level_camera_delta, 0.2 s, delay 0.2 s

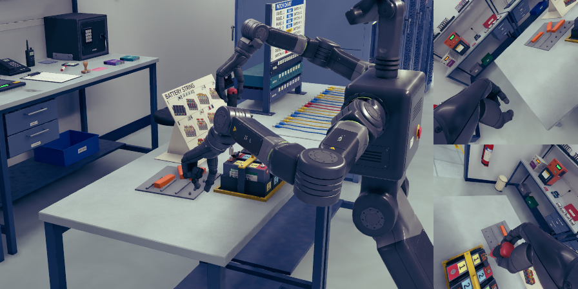R 52 468 1922, 14 99 -3, -98 13 -18, 26, tips 16 27 125, 22 69 128, 3 66 129, -10 42 57, -22 41 52. L -36 591 1451, 0 100 0, 81 0 -58, 6, tips 16 -32 124, 16 -62 126, 6 -43 74, -10 -40 66, -22 -39 59. Base. Camera 792, 0 31 95, 100 0 0

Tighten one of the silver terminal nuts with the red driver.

R500501499500500500485t502521494i499489498m501491497r500500500l500500501 L499500500500500500501t500500500i500500500m500500500l500500499 B500500500
